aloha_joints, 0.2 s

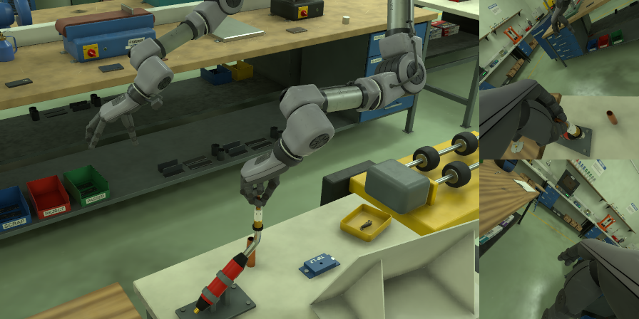R joints 50 -13 22 140 34 -139, 704 -46 1013, 14 -7 -99, 98 -15 15, 96, tips 15 -12 123, 26 105 124, 5 106 125, -16 106 122, -40 102 103. L joints 12 29 83 56 -71 -50, 504 402 1029, -1 1 -100, -73 68 2, 0, tips 15 -41 123, 21 -56 125, 5 -47 121, -12 -42 56, -28 -39 52. Torso joints 714. Camera 1009 1249 1685, -41 -77 -49, -88 47 0
[0.211, 0.512, 1.441, 0.971, -1.238, -0.870, 0.00, 0.015, -0.041, 0.123, 0.021, -0.056, 0.125, 0.005, -0.047, 0.121, -0.012, -0.042, 0.056, -0.028, -0.039, 0.052, 0.868, -0.223, 0.388, 2.438, 0.598, -2.432, 1.00, 0.015, -0.012, 0.123, 0.026, 0.105, 0.124, 0.005, 0.106, 0.125, -0.016, 0.106, 0.122, -0.040, 0.102, 0.103, 0.714]

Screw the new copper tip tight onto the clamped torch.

[0.424, 0.485, 1.160, 1.073, -1.530, -1.428, 0.00, 0.020, -0.072, 0.106, 0.019, -0.036, 0.115, 0.005, -0.044, 0.120, -0.012, -0.043, 0.056, -0.028, -0.040, 0.051, 0.869, -0.222, 0.388, 2.440, 0.599, -2.435, 1.00, 0.015, -0.012, 0.123, 0.026, 0.105, 0.124, 0.005, 0.106, 0.125, -0.016, 0.106, 0.122, -0.040, 0.102, 0.103, 0.714]
